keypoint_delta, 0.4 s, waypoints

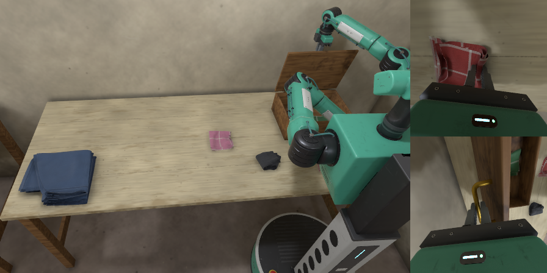R 640 801 1363, 0 100 0, 11 0 -99, 10. L 740 1156 899, -6 100 0, 100 6 -8, 14. Base. Camera 1169, 3 74 67, 100 -3 0

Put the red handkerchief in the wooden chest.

R500498500501500496501500505 L497503500490499500507500499
